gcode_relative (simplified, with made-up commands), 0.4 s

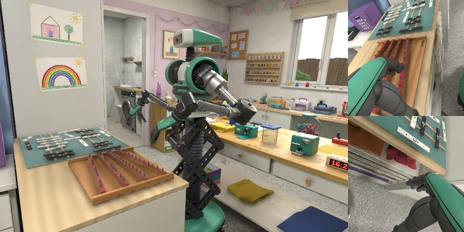R 316 -241 64, -24 -14 -96, 97 1 -24, 96, tips 15 -12 123, 21 106 124, 4 106 125, -13 107 122, -28 104 102. L 281 422 138, -12 -16 -98, -81 58 0, 96, tips 15 12 123, 21 -106 124, 4 -106 125, -13 -107 122, -28 -104 102. Base. Camera 545 1311 442, -30 -93 -20, -95 30 3

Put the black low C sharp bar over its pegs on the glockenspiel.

M100 (base) 37.7 -15.0 -13.9
